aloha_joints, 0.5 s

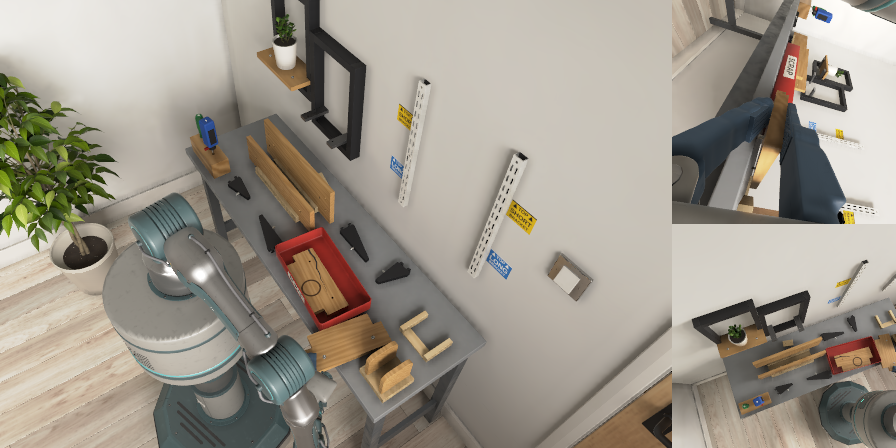R joints 99 97 77 -138 -93 94, 149 -314 27, 78 63 -1, 2 0 100, 15. Torso joints 266. Base. Camera -306 -725 1373, 51 38 -77, 61 -79 2
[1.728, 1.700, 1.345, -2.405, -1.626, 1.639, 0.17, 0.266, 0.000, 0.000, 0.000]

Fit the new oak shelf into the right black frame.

[1.730, 1.608, 1.448, -2.406, -1.631, 1.618, 0.08, 0.267, 0.000, 0.000, 0.000]
